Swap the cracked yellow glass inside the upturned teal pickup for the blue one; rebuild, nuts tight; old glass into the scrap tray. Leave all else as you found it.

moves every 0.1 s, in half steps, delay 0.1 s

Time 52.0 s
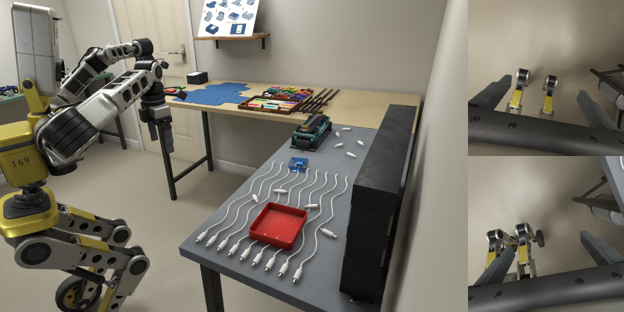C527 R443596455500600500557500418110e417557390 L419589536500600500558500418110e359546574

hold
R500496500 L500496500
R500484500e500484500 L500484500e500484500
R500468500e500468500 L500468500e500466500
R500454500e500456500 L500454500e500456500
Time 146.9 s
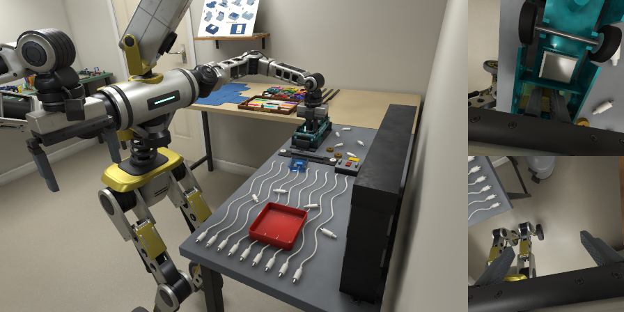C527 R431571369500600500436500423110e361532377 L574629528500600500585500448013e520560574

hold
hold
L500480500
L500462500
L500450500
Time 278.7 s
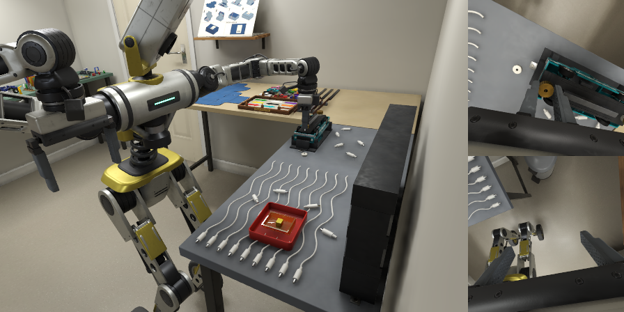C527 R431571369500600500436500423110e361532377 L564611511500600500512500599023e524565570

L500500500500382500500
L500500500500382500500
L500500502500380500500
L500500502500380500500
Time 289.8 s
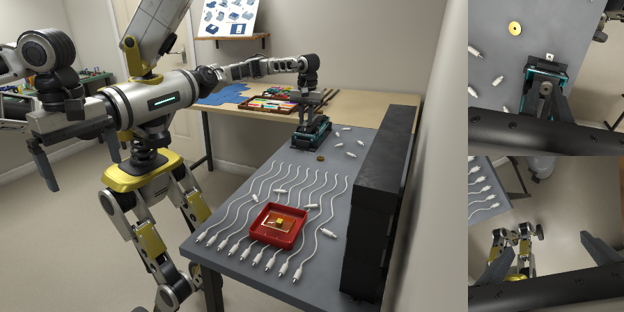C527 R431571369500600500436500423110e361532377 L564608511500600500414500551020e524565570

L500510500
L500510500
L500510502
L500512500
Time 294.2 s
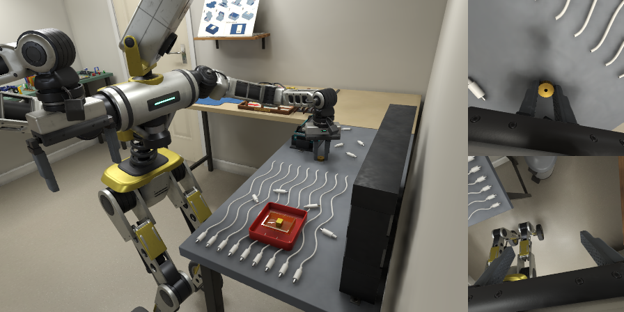C527 R431571369500600500436500423110e361532377 L572632484500600500401500513024e536589545

hold
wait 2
L500482502500496500500
L498464508500490500500
L493448524500484500500
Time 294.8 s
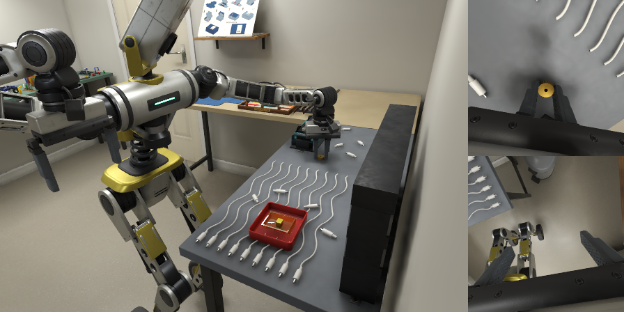C527 R431571369500600500436500423110e361532377 L572628485500600500400500509024e536588546

L487438540500480500500
L481432556500476500500
L480432567500474502500
L478438573500474502500
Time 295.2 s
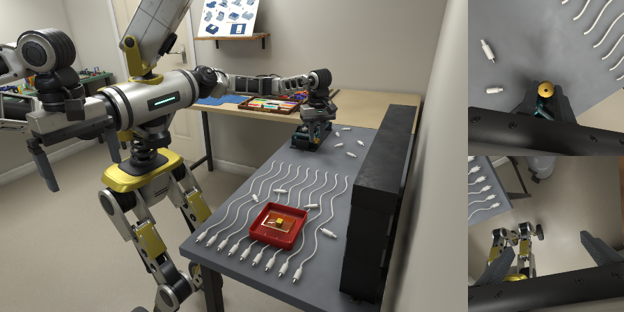C527 R431571369500600500437500423110e361532377 L569614496500600500400500492024e533580556

L478446571500476500500
L480466563502480500500
L485486548502484502500
L493504530500486502500
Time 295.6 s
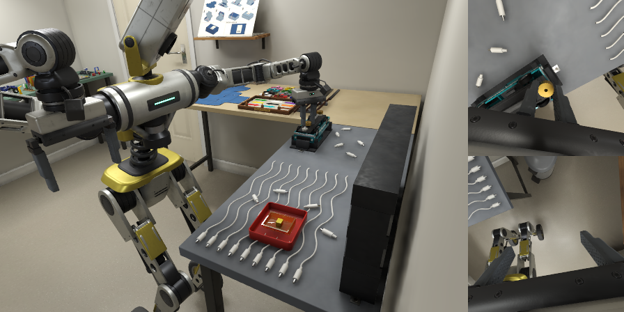C527 R431571369500600500436500423110e361532377 L564606510500600500403500476024e526568568

L496514514500490500500
L498514504
hold
hold
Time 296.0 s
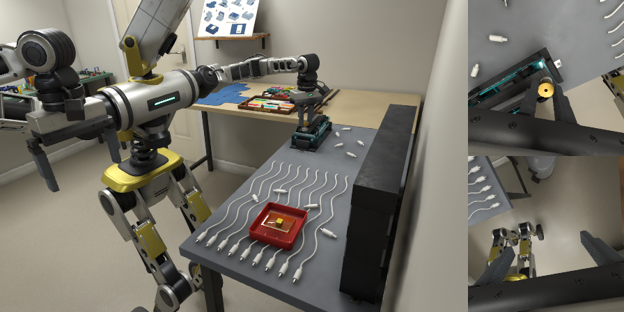C527 R431571369500600500436500423110e361532377 L564609511500600500404500472024e524565570

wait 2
L500504500
L500508498
L500510500
L500510500
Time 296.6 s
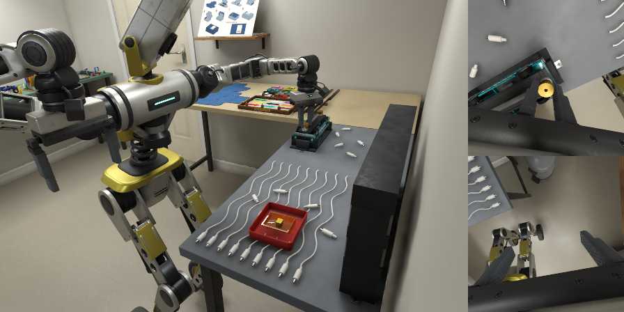C527 R431571369500600500436500423110e361532377 L564610511500600501404500472024e524565570

L500510500
L500506500
hold
hold
L500502500500548500500
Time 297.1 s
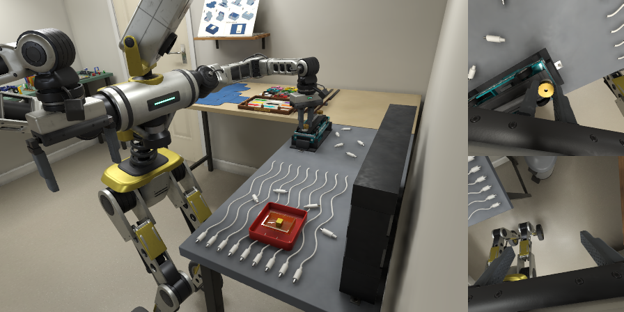C527 R431571369500600500436500423110e361532377 L564611511500600500404500472024e524564570

L500502500500598500500
L500502500500618500500
L500502500500620500500
L500502500500620500500
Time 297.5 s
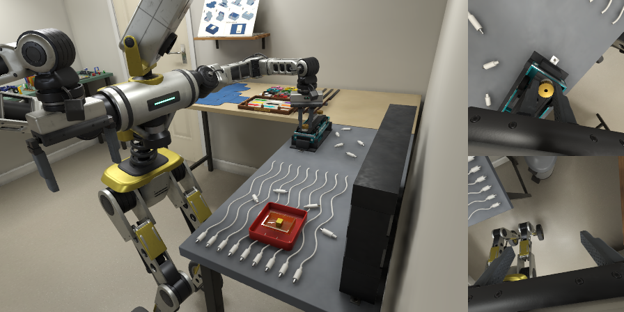C527 R431571369500600500437500423110e361532377 L564611511500600500408500539023e523564571

L500502500500620500500
L500502500500620500500
L500502500500620500500
L500502500500620500500
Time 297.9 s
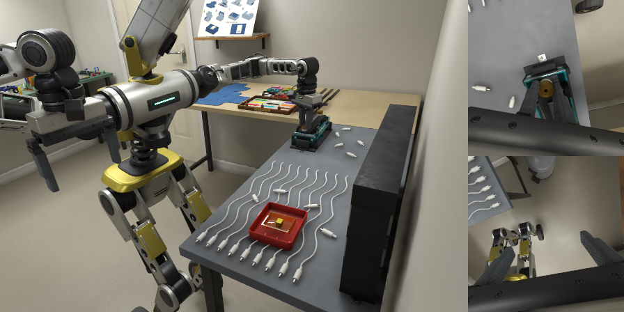C527 R431571369500600500436500423110e361532377 L564611511500600500473500596023e523564571

L500502500500620500500
L500502500500620500500
L500502500502620500500
L500502500502620500500
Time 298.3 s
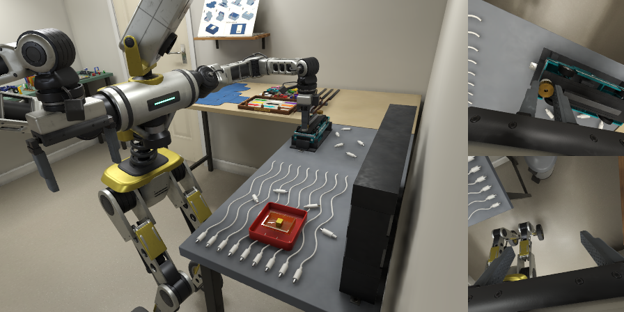C527 R431571369500600500436500423110e361532377 L564611511500600500558500581023e523564571

L500502500500620500500
L500502500500620500500
L500502500500620500500
L500502500500620500500
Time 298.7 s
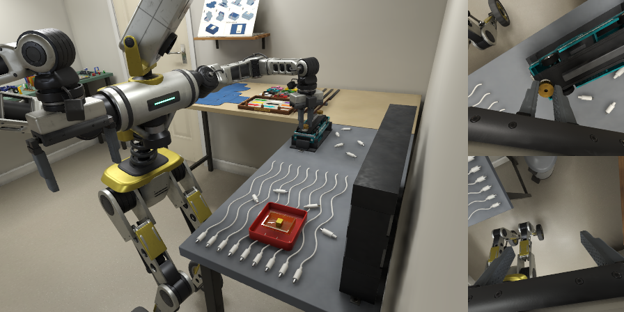C527 R431571369500600500436500423110e361532377 L564611511500600500600500506023e523564571

L500502500500618500500
L500502500500618500500
L500502500500620500500
L500502500500620500500
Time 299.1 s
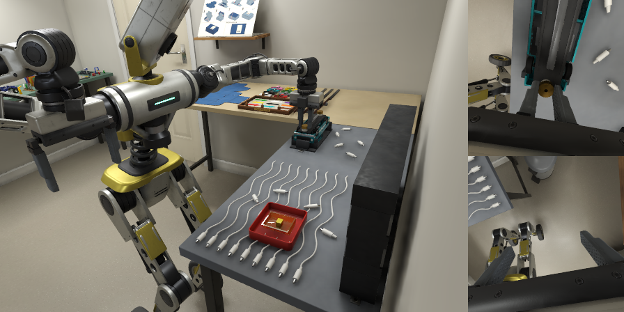C527 R431571369500600500436500423110e361532377 L564611511500600500568500427023e523564571

L500502500500620500500
L500502500500620500500
L500502500500620500500
L500502500500620500500
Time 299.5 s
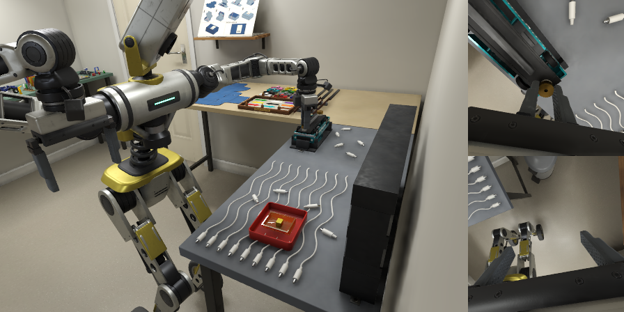C527 R431571369500600500436500423110e361532377 L564611511500600500485500401023e523564571

L500502500500604500510
L500502500500520500500
L502500500500432500500
L500498500500390500500
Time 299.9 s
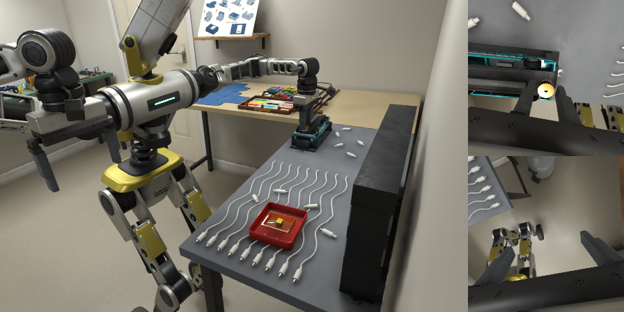C527 R431571369500600500437500423110e361532377 L564612511500600500448500414033e523564571

L500500500500380500500
L500500500500380500500
L500500500500380500500
L500500500500380500500
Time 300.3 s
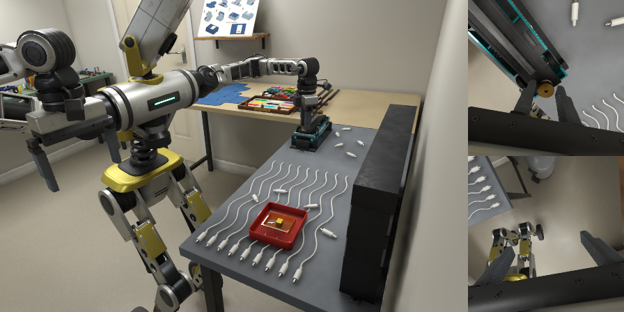C527 R431571369500600500436500423110e361532377 L564612511500600500533500406033e523564571

L500500500500380500500
L500500500500380500500
L500500500500380500500
L500500500500380500500
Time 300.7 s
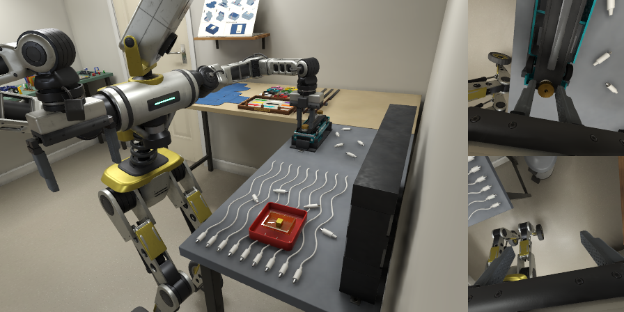C527 R431571369500600500436500423110e361532377 L564612511500600500594500467033e523564571

L500500500500380500500
L500500500500380500500
L500500500500382500500
L500500500500382500500
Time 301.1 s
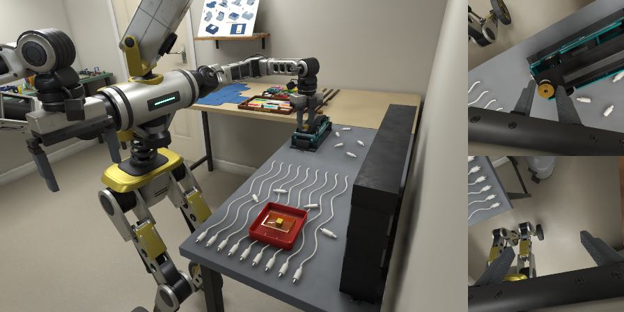C527 R431571369500600500436500423110e361532377 L564612511500600500585500552033e523564571

L500500500500380500500
L500498500500380500500
L500498500500380500500
L500500500500380500500
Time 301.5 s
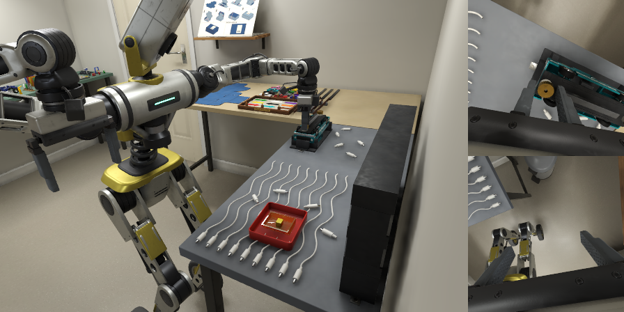C527 R431571369500600500436500423110e361532377 L564611511500600500513500599033e523564571

L500502500500380500500
L500500500500380500500
L500500500500380500500
L500500500500380500500
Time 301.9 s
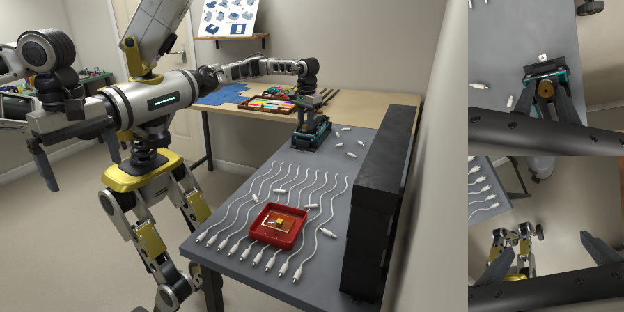C527 R431571369500600500436500423110e361532377 L564611511500600500431500572033e523564571

L500500500500380500500
L500500500500382500500
L500500500500398500486
L500500500500480502500
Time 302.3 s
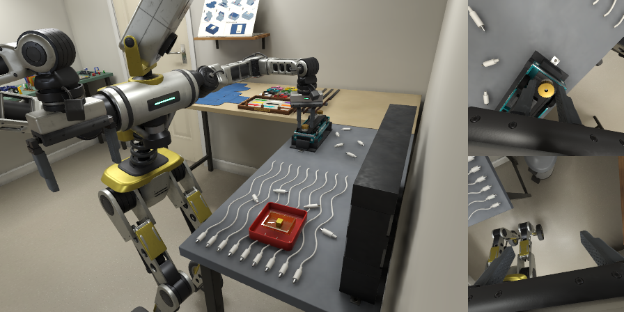C527 R431571369500600500436500423110e361532377 L564611511501600500400501493033e523564571

L500500500500568502500
L500500500500610500500
L500500500500618500500
L500500500500620500500
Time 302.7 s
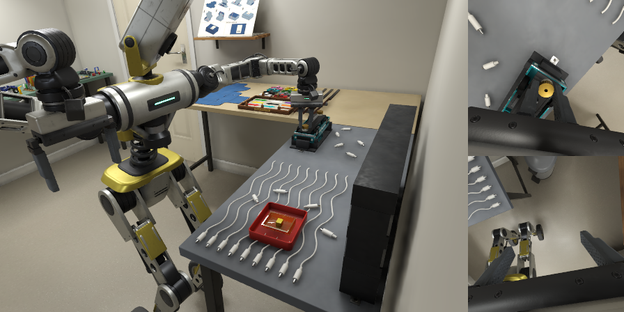C527 R431571369500600500436500423110e361532377 L564611511500600500408500539023e523564571

L500500500500620500500
L500500500500620500500
L500500500500620500500
L500500500500620500500
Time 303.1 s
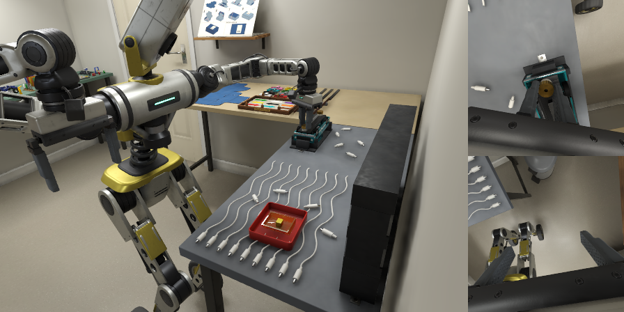C527 R431571369500600500436500423110e361532377 L564611511500600500473500596023e523564570

L500500500500620500500
L500500500500620500500
L500500500500620500500
L500500500500620500500
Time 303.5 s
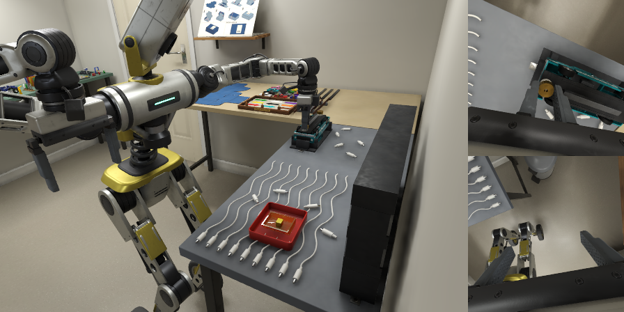C527 R431571369500600500436500423110e361532377 L564611511500600500558500582023e524565570

L500500500500620500500
L500500500500620500500
L500500500500620500500
L500500500500620500500
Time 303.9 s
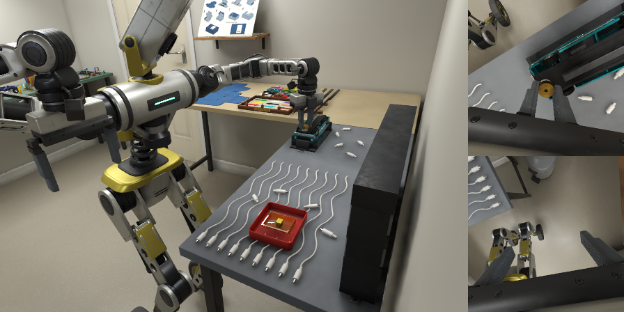C527 R431571369500600500437500423110e361532377 L564611511500600500600500506023e524565570

L500500500500620500500
L500500500500620500500
L500500500500620500500
L500500500500620500500
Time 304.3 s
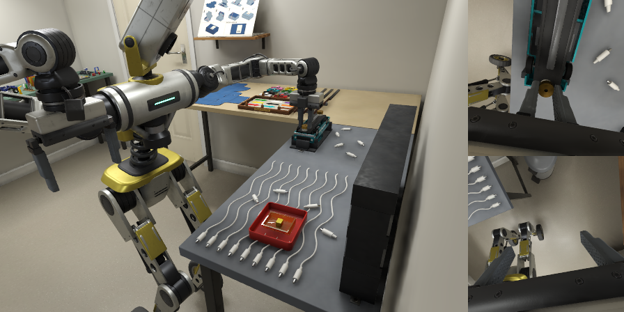C527 R431571369500600500437500423110e361532377 L564612511500600500568500426023e523564571

L500500500500620500500
L500500500500620500500
L500500500500620500500
L500500500500620500500
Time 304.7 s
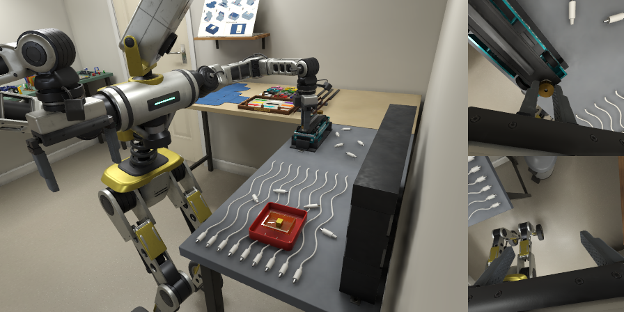C527 R431571369500600500436500423110e361532377 L564612511500600500485500401023e523564571

L500500500500610500500
L500500500500570500500
L500500500500526500500
hold
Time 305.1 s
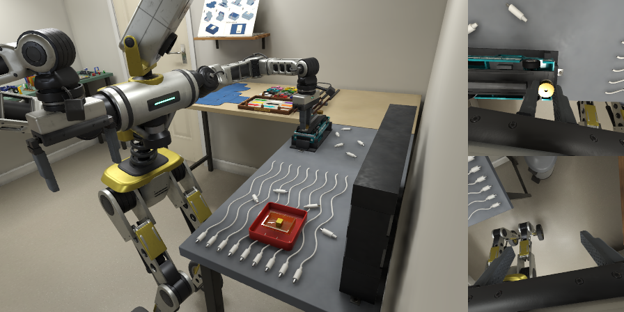C527 R431571369500600500436500423110e361532377 L564612511500600500429500430023e523564571

hold
L500500500500450500510
L500500500500400500500
L500500500500382500500
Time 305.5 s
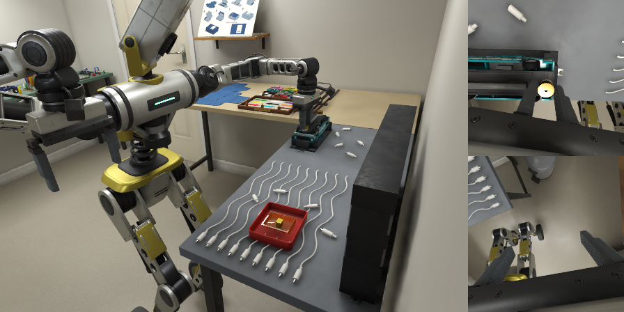C527 R431571369500600500436500423110e361532377 L564612511500600500448500415033e523564571

L500500500500382500500
L500500500500380500500
L500500500500380500500
L500500500500380500500
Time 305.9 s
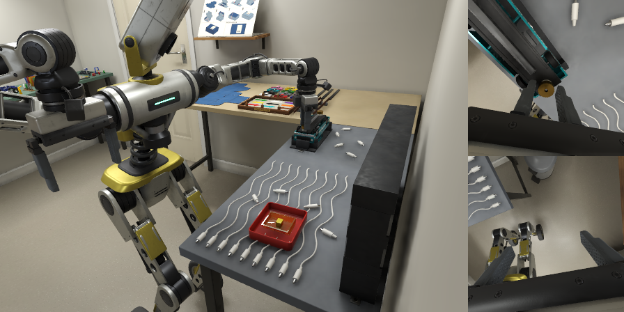C527 R431571369500600500436500423110e361532377 L564612511500600500533500406033e523564571

L500500500500380500500
L502500500500380500500
L502500500500380500500
L500500498500380498500
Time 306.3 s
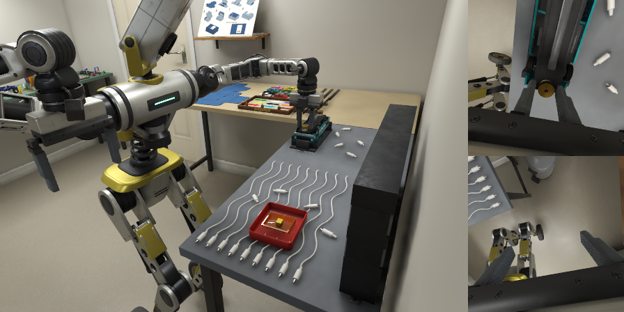C527 R431571369500600500436500423110e361532377 L564612511500600500594500467033e524565570

L500500500500380498500
L500500500500382500500
L500500500498380500500
L500500500500380500500
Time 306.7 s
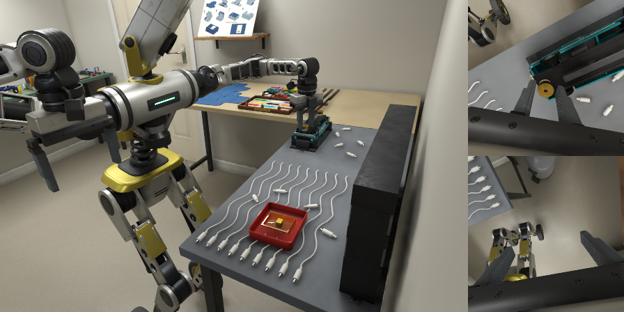C527 R431571369500600500436500423110e361532377 L564612511500600500585500552033e523564571

L500500500500380500500
L500500500500380500500
L500500500500382500500
L500500500500382500500
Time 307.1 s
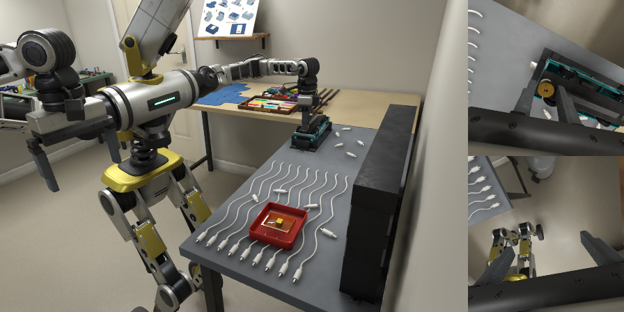C527 R431571369500600500436500423110e361532377 L564612511500600500513500599033e523565570

L500500500500380500500
L500500500500380500500
L500500500500380500500
L500500500500380500500
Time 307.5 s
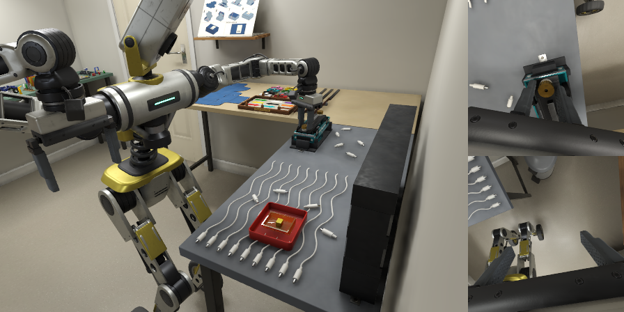C527 R431571369500600500436500423110e361532377 L564612511500600500431500572033e523565570

L500500500500380500500
L500500500500380500500
L500500500500396500486
L500500500500480500500
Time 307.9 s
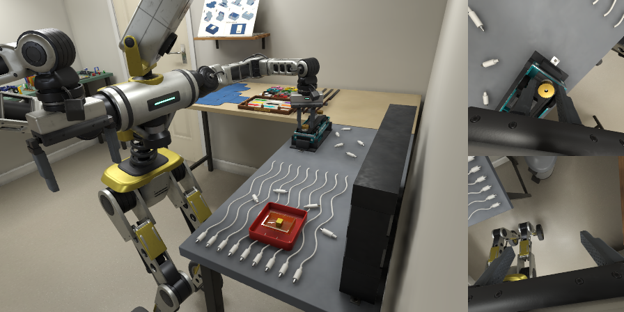C527 R431571369500600500436500423110e361532377 L564612511500600500400500493031e523564571

L500500500500568500500
L500500500500612500500
L500500500500620500500
L500500500500620500500
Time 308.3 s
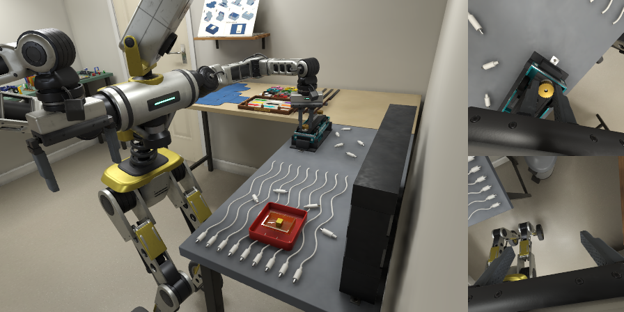C527 R431571369500600500436500423110e361532377 L564612511500600500408500539023e523564571

L500500500500620500500
L500500500500620500500
L500500500500620500500
L500500500500620500500
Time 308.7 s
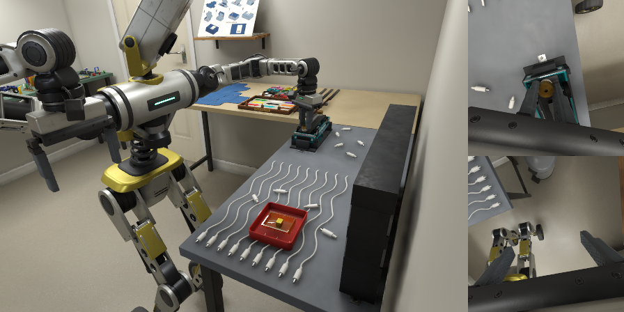C527 R431571369500600500436500423110e361532377 L564612511500600500473500596023e523564571

L500500500500620500500
L500500500500620500500
L500500500500620500500
L500500500500620500500
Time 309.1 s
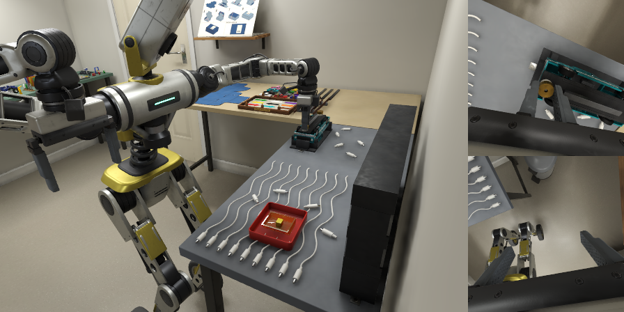C527 R431571369500600500436500423110e361532377 L564612511500600500558500581023e523565570

L500500500500618500500
L500500500500618500500
L500500500500620500500
L500500500500620500500
